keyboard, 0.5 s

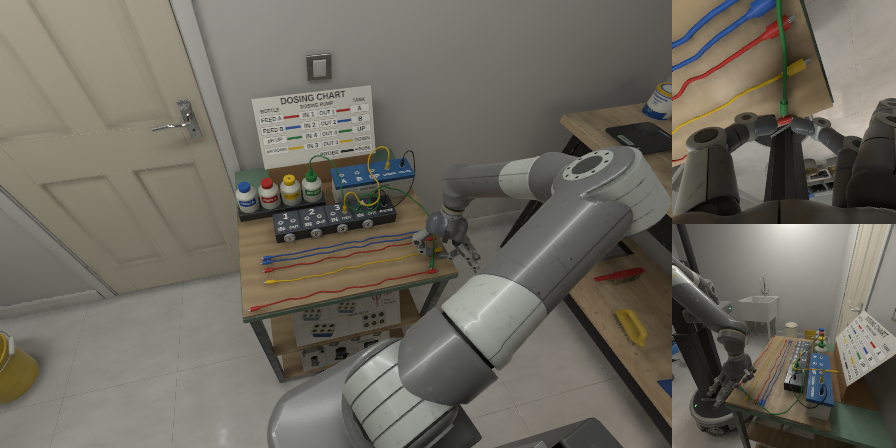R 307 846 574, -4 99 -13, 95 0 -30, 15, tips 0 -20 158, 30 121 160, 0 19 160, -30 124 157. Base. Head -28 50. Camera 1665, 0 77 64, 100 0 0

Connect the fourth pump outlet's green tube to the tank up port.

> d3 f29 w10 i5 l2
